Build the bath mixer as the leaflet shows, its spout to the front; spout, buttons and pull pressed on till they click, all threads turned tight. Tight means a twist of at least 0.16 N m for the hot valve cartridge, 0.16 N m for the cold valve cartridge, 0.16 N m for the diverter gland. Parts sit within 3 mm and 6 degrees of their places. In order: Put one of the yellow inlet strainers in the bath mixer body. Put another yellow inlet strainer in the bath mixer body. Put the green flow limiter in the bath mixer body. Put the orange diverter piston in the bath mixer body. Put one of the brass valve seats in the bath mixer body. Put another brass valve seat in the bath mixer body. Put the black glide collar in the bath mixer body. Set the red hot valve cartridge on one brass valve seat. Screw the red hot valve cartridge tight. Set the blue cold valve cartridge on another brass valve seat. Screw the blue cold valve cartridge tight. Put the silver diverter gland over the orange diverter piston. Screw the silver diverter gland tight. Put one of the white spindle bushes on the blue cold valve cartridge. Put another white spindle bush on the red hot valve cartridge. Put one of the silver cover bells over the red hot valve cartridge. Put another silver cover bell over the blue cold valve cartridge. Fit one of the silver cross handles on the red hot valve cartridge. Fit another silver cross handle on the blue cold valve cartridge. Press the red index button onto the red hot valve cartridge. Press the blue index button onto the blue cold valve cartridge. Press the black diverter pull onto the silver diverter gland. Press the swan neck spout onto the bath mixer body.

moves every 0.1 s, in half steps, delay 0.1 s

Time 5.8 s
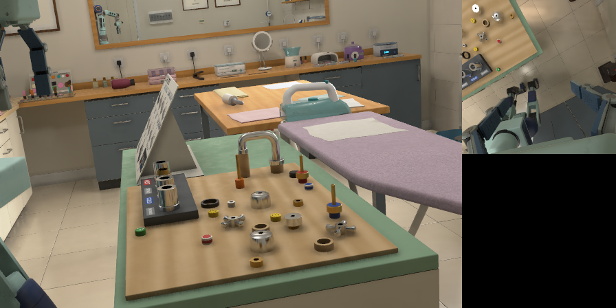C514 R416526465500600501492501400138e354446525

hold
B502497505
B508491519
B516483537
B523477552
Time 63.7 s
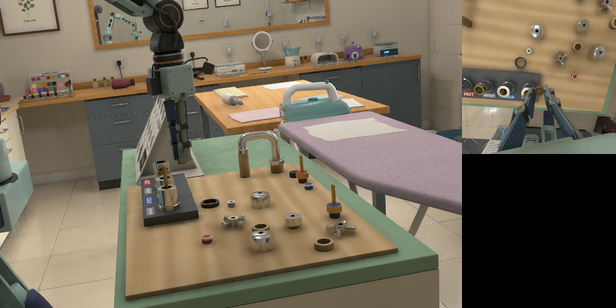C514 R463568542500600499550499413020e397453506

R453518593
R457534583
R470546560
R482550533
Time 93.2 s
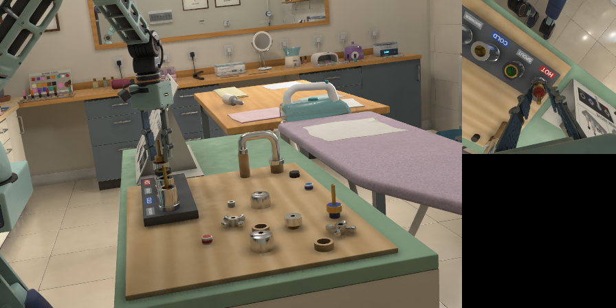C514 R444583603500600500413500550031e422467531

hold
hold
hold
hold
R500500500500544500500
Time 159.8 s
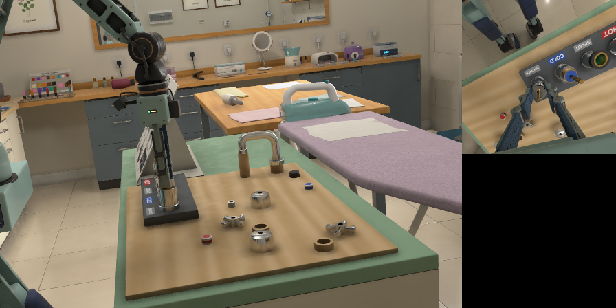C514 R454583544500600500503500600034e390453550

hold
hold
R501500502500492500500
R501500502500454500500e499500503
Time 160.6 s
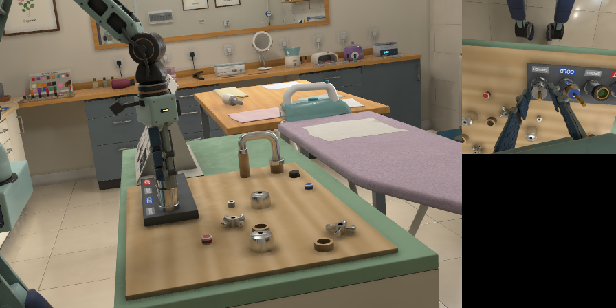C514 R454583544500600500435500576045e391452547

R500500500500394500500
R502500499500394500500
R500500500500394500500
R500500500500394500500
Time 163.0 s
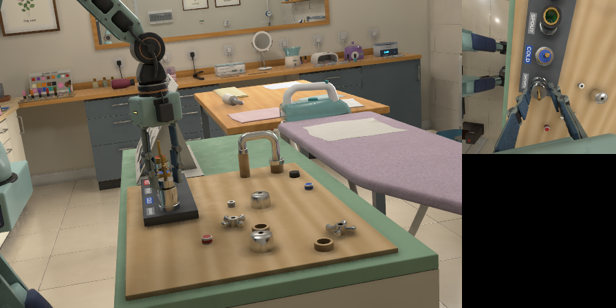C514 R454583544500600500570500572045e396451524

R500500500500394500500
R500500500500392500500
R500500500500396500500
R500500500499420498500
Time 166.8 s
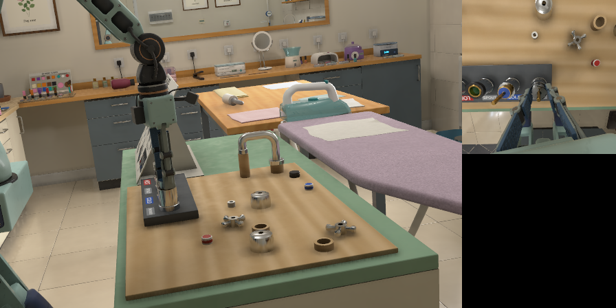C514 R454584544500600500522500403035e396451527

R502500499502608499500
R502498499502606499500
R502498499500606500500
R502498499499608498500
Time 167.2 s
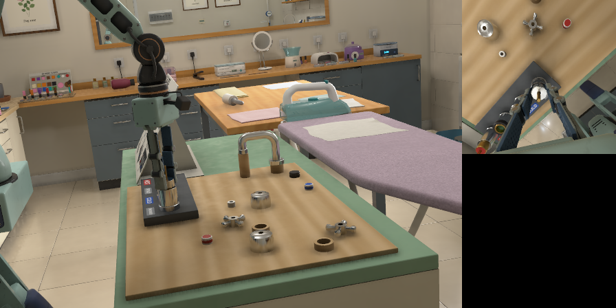C514 R454584544499600500446500416035e395451530

R502498499501608497500
R502498499502606499500
R502498499502606499500
R502498499499606498500
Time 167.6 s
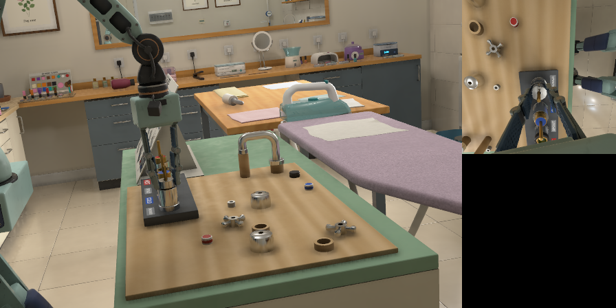C514 R454584544499600501402500482035e394451534

R502498499499606498500
R502498499500608500500
R502498499500606500500
R502498499500608500500
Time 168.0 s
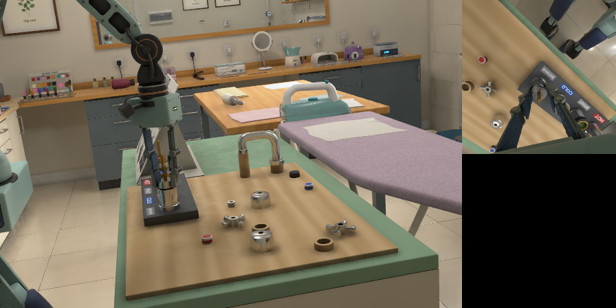C514 R454584544500600500418500558035e393451537

R502498499500602500500
R502498499499582498500
R502498499499558498500
R502500499500548500500e495504524
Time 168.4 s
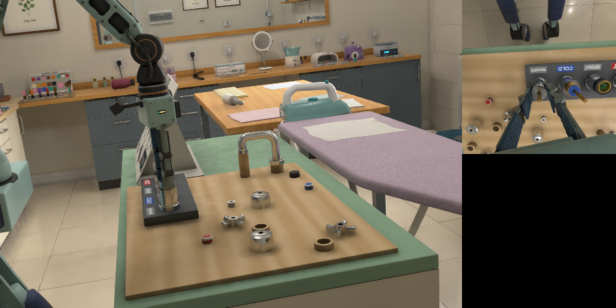C514 R454584544500600500472500596035e393451540

R501500497500546500500
R502498499500538500500
R502498499499518498500
R502498499499504498500
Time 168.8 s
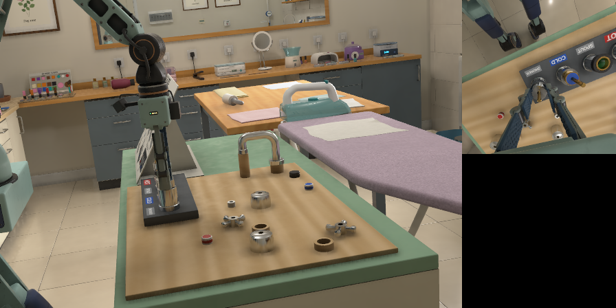C514 R454584544499600500502500600035e391453549

hold
hold
R502498499500500500510
hold
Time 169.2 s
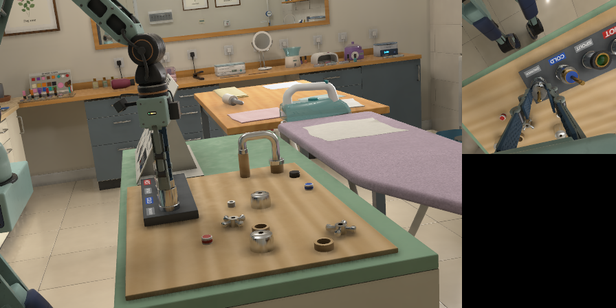C514 R454584544500600500503500600036e391453550

hold
hold
R498502501500478500500e499502510
R500500500500436500500
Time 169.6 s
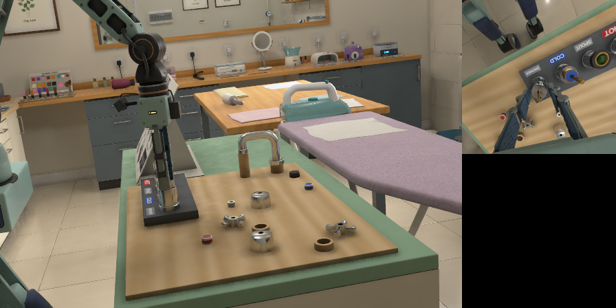C514 R455584544500600500496500600045e391454550

R500500500500406500500
R499500498500396500500
R499500498500394500500
R500500500499392498500
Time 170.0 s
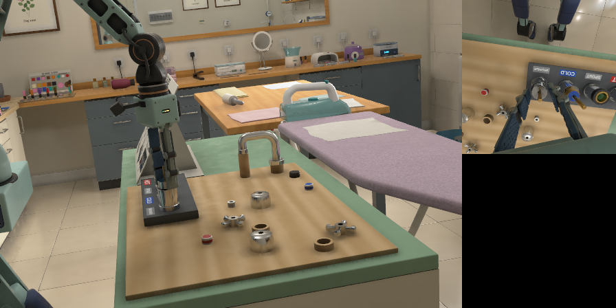C514 R454584544500600500430500571045e392452545

R501500502499392498500
R500500500498394501500
R500500500498394501500
R500500500500394500500
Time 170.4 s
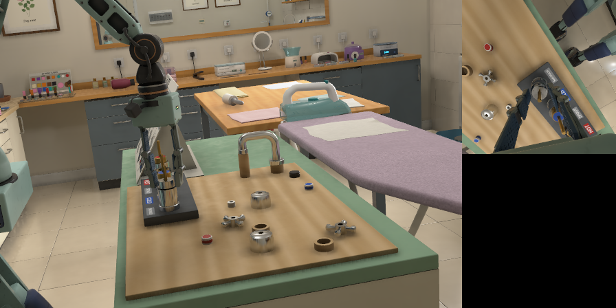C514 R455584544500600500400500499045e392451541

R500500500500392500500
R500500500500392500500
R500500500500394500500
R500500500498394501500
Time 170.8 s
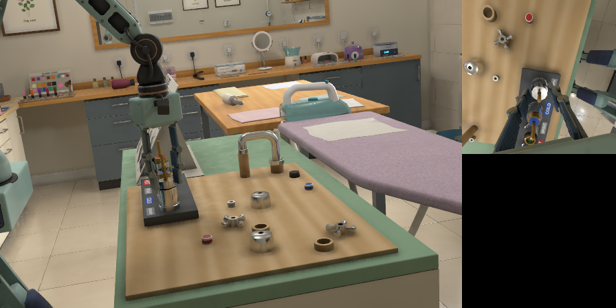C514 R454584544500600500432500427045e393451537

R500500500498394501500
R500500500500392500500
R500500500500392500500
R500500500500394500500
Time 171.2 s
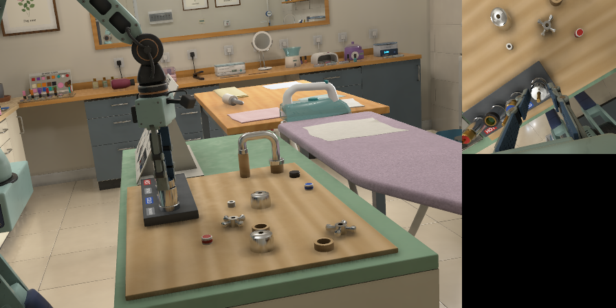C514 R454584544500600500504500400045e394451533

R500500500500394500500
R500500500500394500500
R500500500498392501500
R500500500498392501500
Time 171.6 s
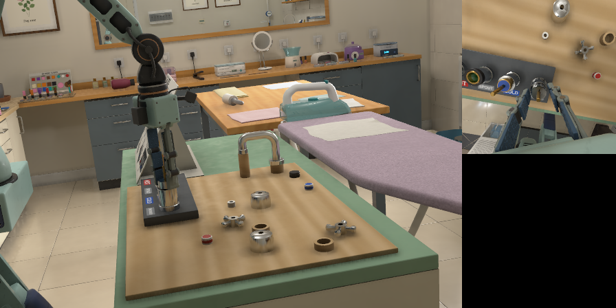C514 R454584544500600500575500433045e395451530

R500500500500392500500
R500500500500394500500
R500500500500392500500
R500500500500392500500
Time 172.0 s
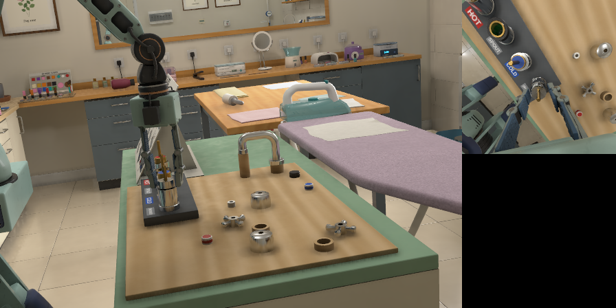C514 R454584544500600500600500508045e396451527

R500500500500394500500
R500500500499396498500
R500500500499394498500
R500500500500392500500
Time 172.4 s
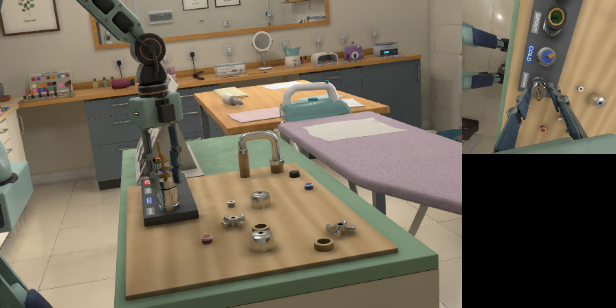C514 R454584544500600500564500577045e396451523

R500500500498394501500
R500500500500396500500
R500500500500404500500
R499500498500426500500
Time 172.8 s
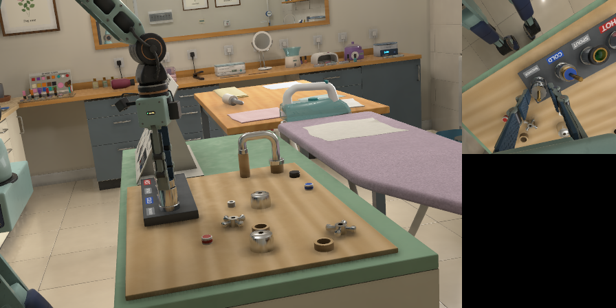C514 R454584544500600500492500600045e397451520

R500500500500444500500
R497502499500450500500e515508457
R500502500500458500500e521516431
R502500499500474500500
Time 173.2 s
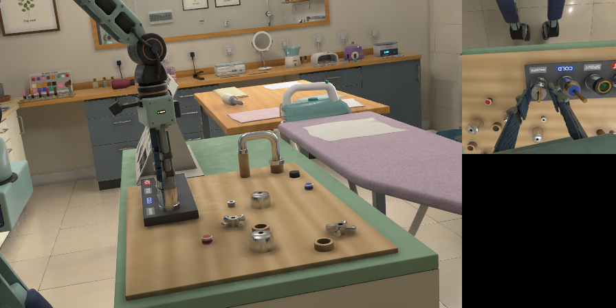C514 R454584544500600500455500589045e400453511

hold
hold
R500500500500502500480
hold
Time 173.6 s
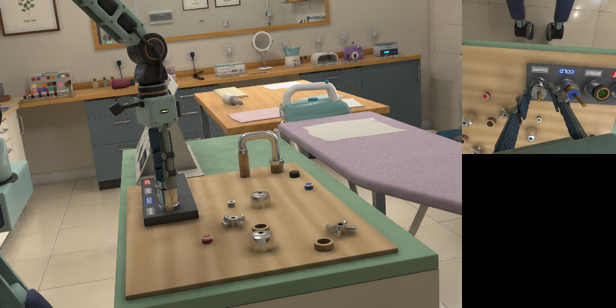C514 R454584544500600500452500588042e400454510

R500500500
hold
hold
hold
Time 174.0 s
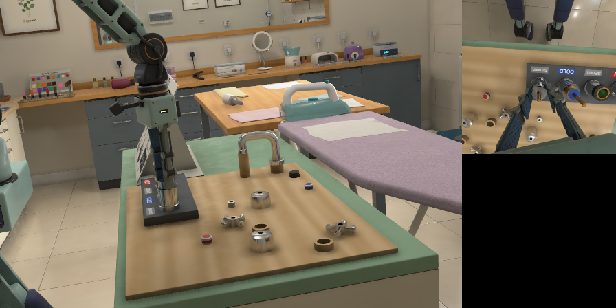C514 R454584544500600500452500588035e400454510

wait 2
R502500499500544500500e503502489
R502500499500586500500
R502500499502602499500
R502500499502606499500
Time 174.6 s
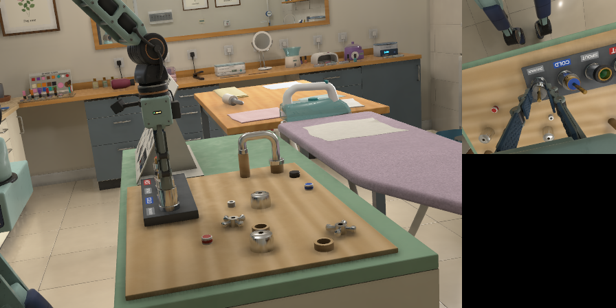C514 R454584544500600500501500600035e400453511

R502500499500604500500
R502500499500606500500
R502500499500606500500
R502500499500606500500
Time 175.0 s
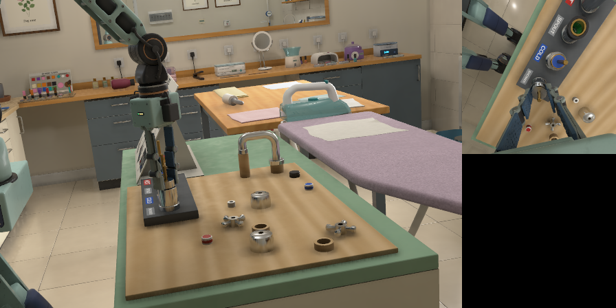C514 R454584544500600500571500570035e399452516

R502500499502606499500
R502500499500606500500
R502500499499606498500
R502500499499606498500
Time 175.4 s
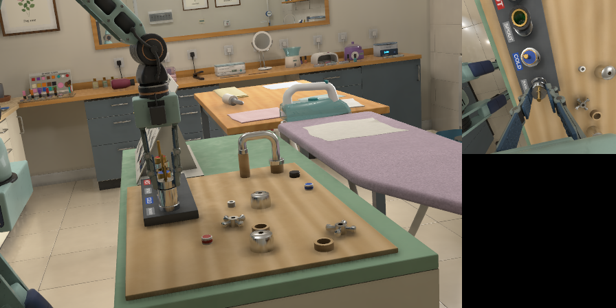C514 R454584544500600500600500499035e397451521

R502500499500604500500
R502500499502606499500
R502500499500606500500
R502500499500606500500
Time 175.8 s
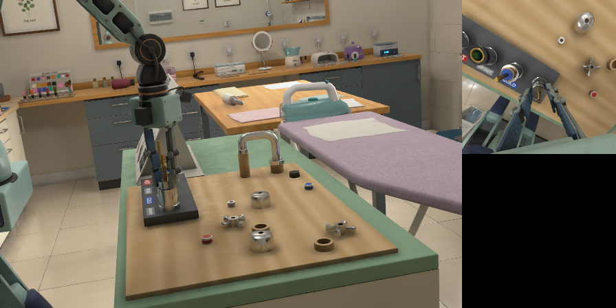C514 R454584544500600500570500429035e396451525

R502500499500604500500
R502500499500604500500
R502500499500604500500
R502500499502606499500
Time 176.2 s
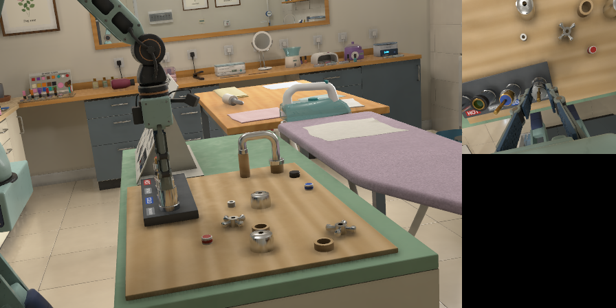C514 R454584544499600500499500400035e396451528

R502500499501604497500
R502500499500604500500
R502500499500606500500
R502500499502604499500
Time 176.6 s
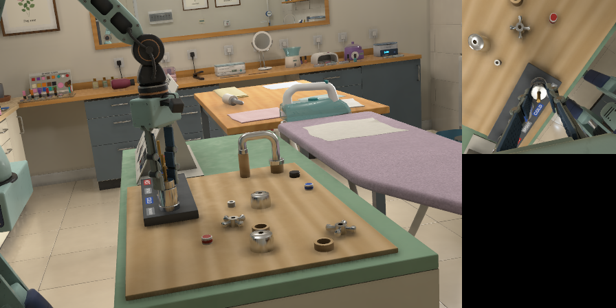C514 R454584544499600500429500429035e395451531

R502500499501606497500
R502500499499606498500
R502500499500606500500
R502500499502606499500
